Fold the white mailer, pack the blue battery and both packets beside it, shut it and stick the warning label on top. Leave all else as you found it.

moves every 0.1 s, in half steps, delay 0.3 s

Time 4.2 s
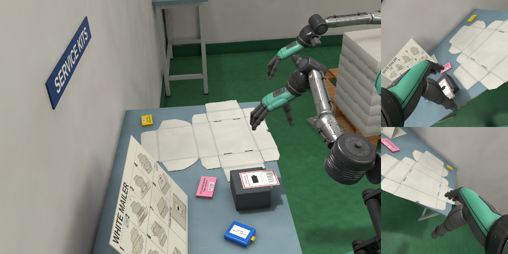C534 R577693620500600500401500511096t515488623i521606624m504606625r487607622l472604602e685649629 L551689535499600500599501489096t515512623i521394624m504394625r487393622l472396602e580662449

hold
R500494500 L501494499
R503482500e502496504 L503482500e500508506
R503466500e503486508 L503466500e503506511
R503452500500500503500e500478511 L503454500500500503500e508494512
R503446500e498474511 L503446500e510484512
R503450500e496470510 L501450499e512480511
R500454500e495468509 L500456500e510476510
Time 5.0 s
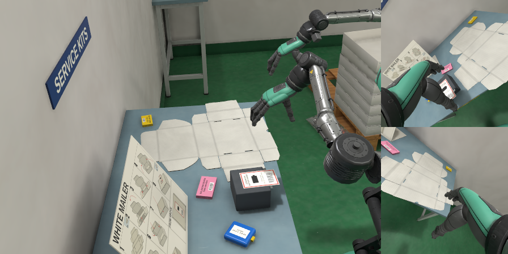C534 R577688620500600499401500511096t515488623i521606624m504606625r487607622l472604602e685648629 L551684535499600500599501489096t515512623i521394624m504394625r487393622l472396602e580662450

R499458499e496470507 L499460501e512474508
R499456499e496470507 L499458499e512474508
R500456500e495468506 L500456500e512472508
R500458500e495466506 L500458500e512472508
R500458500e495466506 L500458500e510474510
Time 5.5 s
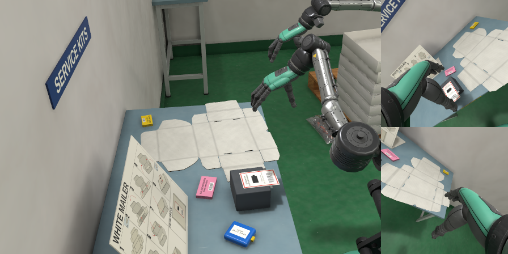C534 R577674620500600499401500511096t515488623i521606624m504606625r487607622l472604602e685639632 L551670535498600500599502489096t515512623i521394624m504394625r487393622l472396602e584655453

R499458499e493466505 L500458500e510474510
R499458501e493466505 L497460500501500499500e510478512
R497466500e497464503 L497468500e510484512
R500478500501500499500e499468501 L500480500499500499500e509496511
R500494500 Le506508511
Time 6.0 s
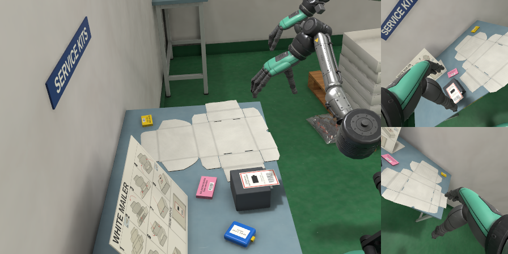C534 R577662620500600499401500511096t515488623i521606624m504606625r487607622l472604602e684630634 L551658535499600500599501489096t515512623i521394624m504394625r487393622l472396602e587648456

L500502500
hold
hold
hold
hold
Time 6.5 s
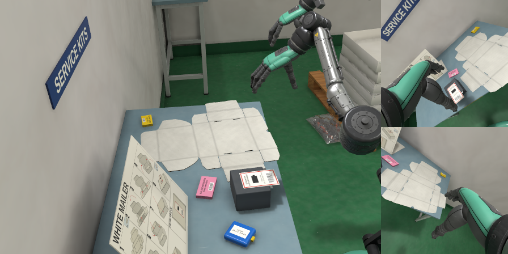C534 R577660620501600500401501511096t515488623i521606624m504606625r487607622l472604602e683626634 L551656535500600499599500489096t515512623i521394624m504394625r487393622l472396602e588648458

B501496501
B502489501
B504482502
B505475503
B507468504
B508462505
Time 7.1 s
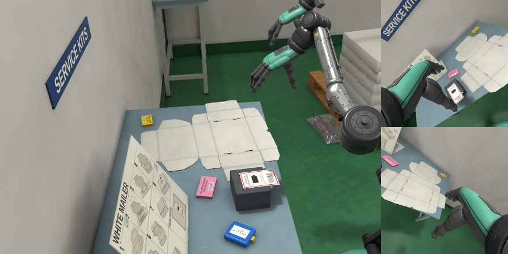C534 R577659621500600500401500511096t515488623i521606624m504606625r487607622l472604602e683626636 L550656536499600500599501489096t515512623i521394624m504394625r487393622l472396602e588648460

B509457506
B510453507
B511448507
B511445507
B512442507
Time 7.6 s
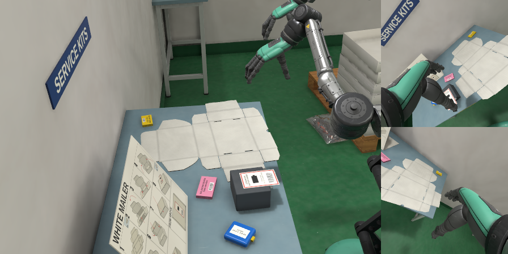C534 R572660641500600500400500509096t515488623i521606624m504606625r487607622l472604602e678626659 L548656555499600500600501491096t515512623i521394624m504394625r487393622l472396602e587648481

B513440508
B513438508
B513439508
B513440508
B512441508
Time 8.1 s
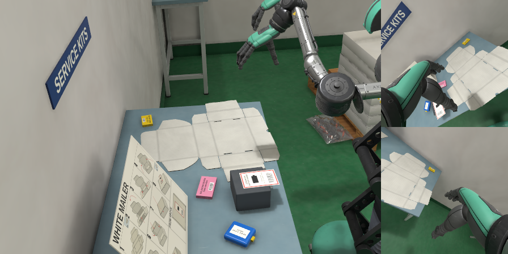C534 R566660666500600500400500506096t515488623i521606624m504606625r487607622l472604602e672626684 L544656580499600500600501493096t515512623i521394624m504394625r487393622l472396602e584648504

B512443508
B511447507
B510451506
B509455506
B509460505
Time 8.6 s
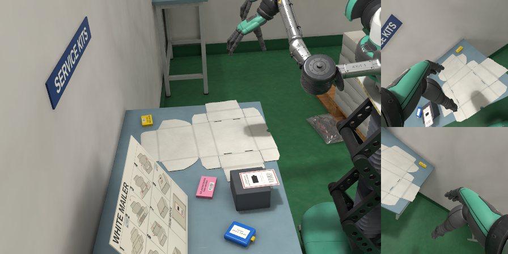C534 R557660698500600500400500503096t515488623i521606624m504606625r487607622l472604602e661626722 L537656611499600499600501497096t515512623i521394624m504394625r487393622l472396602e580648540

B507467504
B505473504
R501496493500500500500 B504480503
B503487502
B501494501
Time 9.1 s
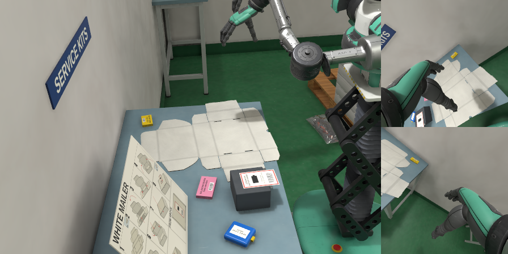C534 R551660717500600500400500501096t515488623i521606624m504606625r487607622l472604602e656626740 L533656630500600499600500498096t515512623i521394624m504394625r487393622l472396602e578648556

hold
hold
hold
hold
hold
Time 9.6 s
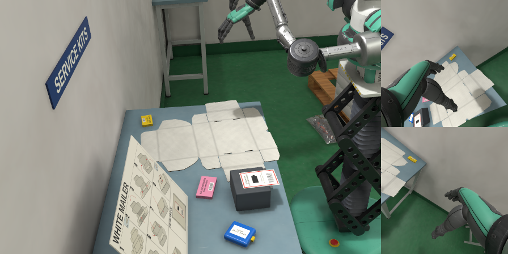C534 R549660722500600500400500500096t515488623i521606624m504606625r487607622l472604602e654626746 L532656634500600499600500499096t515512623i521394624m504394625r487393622l472396602e577648561

hold
hold
hold
hold
R500502497
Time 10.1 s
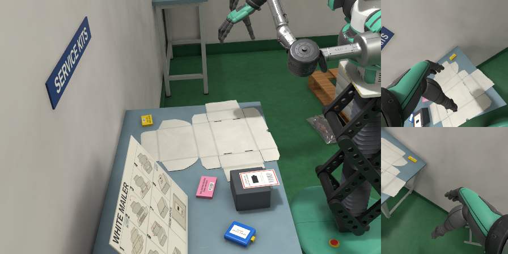C534 R550660722500600500400500500096t515488623i521606624m504606625r487607622l472604602e654626746 L532656635500600499600500499096t515512623i521394624m504394625r487393622l472396602e577648562

R497508494501498499500
R492518488503494497500
R488528481503490497500
R483538471504486496500
R482546461505482494500
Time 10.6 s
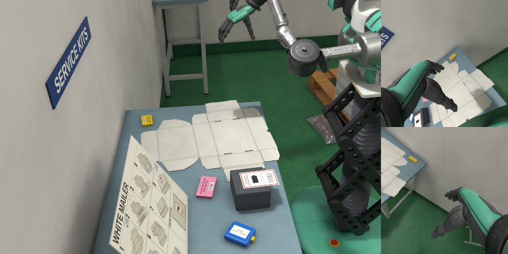C534 R549661721501600500400501499096t515488623i521606624m504606625r487607622l472604602e652628746 L532656634499600499600501499096t515512623i521394624m504394625r487393622l472396602e577648561

R478554453504480496500
R478560447504478496500
R479562440504478496500
R482564431504478496500e443586479
R483564424506478497500e445596471
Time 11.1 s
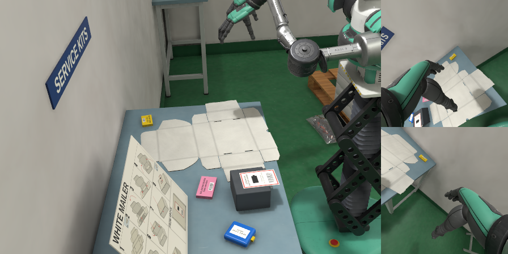C534 R545673711505600504401506484096t515488623i521606624m504606625r487607622l472604602e641642747 L532656634499600499600501499096t515512623i521394624m504394625r487393622l472396602e577648561

R484564420504478498500e449598461
R489560418501480499500e454596452
R493554417500482500500e460596443
R497548418500484500500e467592436
R501542419499488499500e475586430
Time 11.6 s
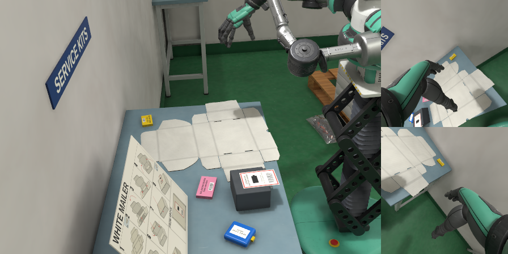C534 R540690692507599510407510464096t515488623i521606624m504606625r487607622l472604602e626667738 L532656634499600499600501499096t515512623i521394624m504394625r487393622l472396602e577648561

R506536423496490499500e483578427
R506532429496492499500e489570427
R508526436497492497500e492560430
R508520445497494497500e496548436
R510516454e499540445
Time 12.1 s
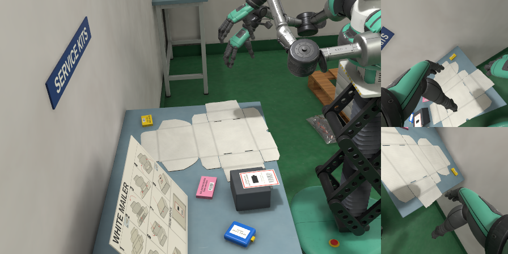C534 R540702670507599508412510453096t515488623i521606624m504606625r487607622l472604602e620689719 L532656634499600499600501499096t515512623i521394624m504394625r487393622l472396602e577648561

R510512463497498500500e503532453
R507508471e501522463
R504504481499500499500e501512476
R503502491e501506487
hold
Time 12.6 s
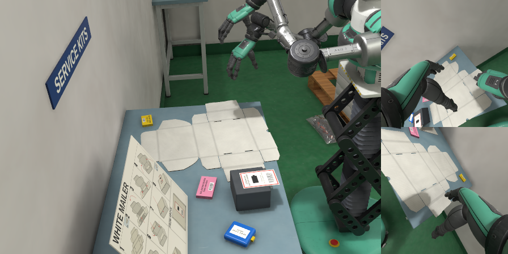C534 R542707657508599506415510449096t515488623i521606624m504606625r487607622l472604602e620699705 L532656634500600499600500499096t515512623i521394624m504394625r487393622l472396602e577648562

hold
Lt501509496i501489495m500485496r498485494l497493495
Lt501517492i502492496m500481494r497482492l496495497
Lt502517491i503492496m500481493r497482491l495495497
Li502492496m500482491r497483489l496495496
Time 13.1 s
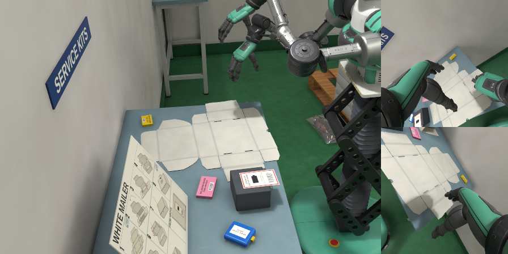C534 R543708655509599506415511449096t515488623i521606624m504606625r487607622l472604602e620700704 L532656634499600499600500499096t515512623i521394624m504394625r487393622l472396602e577648561

Lt501505497m501484491r498484488l497495496
Li501492496m501487493r498486488l498495496
Lt500501500i501493496m500491495r499490490l498495496
Li501493495m500494496l498495495
Li501493495m500494496l498495495
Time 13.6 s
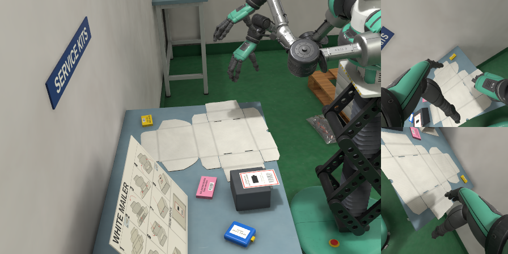C534 R543708655509599506415510449096t515488623i521606624m504606625r487607622l472604602e620700704 L532656634500600499600500499096t517531614i524383619m504363613r483363605l466389598e577648561

Li501493495m500494496l498495495
Li501493495m500495497
Li501493495m500495496l498496495
Rt500494498i501509496m500510498r499509497l498505497 Li500493495l498496495
Rt501485493i502509496m500519494r498518492l496506496 Li500493494m500497497l498496495
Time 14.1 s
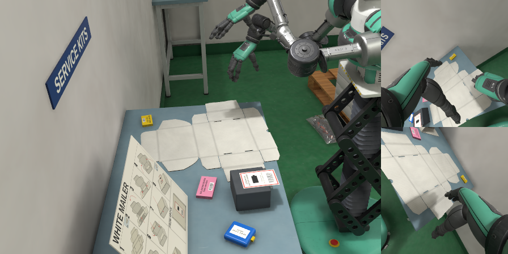C534 R543708655509599506415510449096t515488623i521606624m504606625r487607622l472604602e620700704 L532656634500600499600500499096t517531614i525375615m504351606r482355597l464382591e577648561

Rt502482491i503508496m501519493r497518492l495505497 Li500494494
Ri502508496m501519491r497517490l495505496 Li501494494l499496495
Rm500517490r497516488l497505496 Li501494494
Ri501508496m500513493r498516487l498505496 Li501494494
Ri501508496m500509495r499512489l498505496 Li501494494l500500499
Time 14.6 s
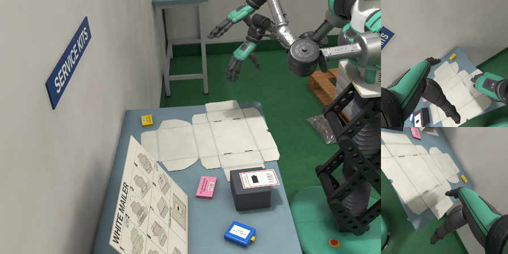C534 R543708655509599506415510449096t516475618i523611622m504623620r486622615l468609599e620700704 L532656634500600499600500499096t517531614i525368609m504347602r482355597l462378587e577648561

Ri501507496m500506497r499507493l498505495 Li501494494l500501500
Ri501507495m500506496l498505495 Li501494493l500501501
Ri501507495m500506496l499505495 Li501494493l500501501
Ri501507495m500505496 Li500494493
Ri501507495m500505497l498505495
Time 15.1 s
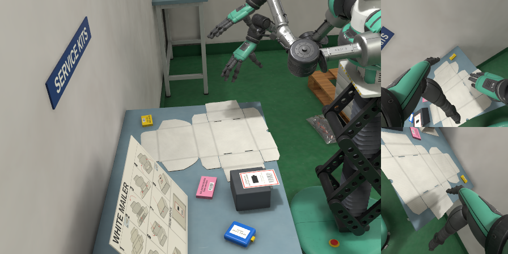C534 R543708655509599506415510449096t517469614i525621617m504644610r482644598l464615594e620700704 L532656634500600499600500499096t517531614i526363604m504346602r482355597l461376584e577648561

Ri500507495m500504497l498504495 Li500494493
R500502497i500507495m500503497l498504495 L501506496
R496516480500500497500i500507494m500502498l499502497 L506534470500504497500i501497496e504508455
R493530463501500496500i501506494 L511568442500510494500i500500499e511526420
R490536452i501506494 L511584426498512493500i500501501
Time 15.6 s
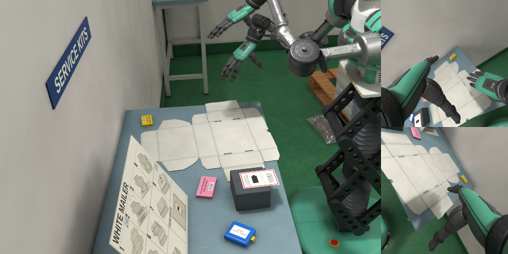C534 R543708655509599506415510449096t517469614i525629612m504652604r482644598l462622587e620700704 L532656634499600499600501499096t517531614i526356597m504346602r482355597l461377585e577649561

R490538452503500497500i501506494 L513588425500510492500i500501501
R490536455501500496500i501506494 L514586429500510492500i500501501
R490536461501498496500i501506494 L516584430498512493500
R490536464503498497500i501506494 L516584430498512493500
R492536465501500499500i500506494 L514586429498510493500
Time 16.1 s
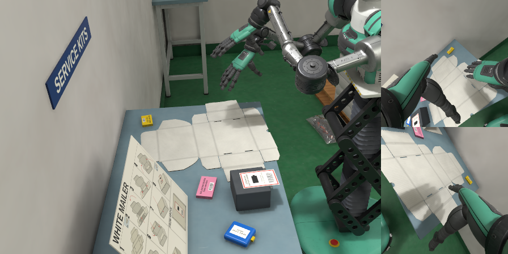C534 R541716645512599507415514449096t517469614i526634607m504654602r482644598l462623585e617701697 L535675618505600499599495491096t517531614i527356596m504346602r482355597l461377585e584660540

R493536466501500499500i500506493 L513586427498510493500
R493536469501500499500i500506493 L512584429498510493500
R496534477i501505494 L513584430500510492500
R498532485 L513584430501510493500
R498532490500500497500i500501498 L513584430500512494500
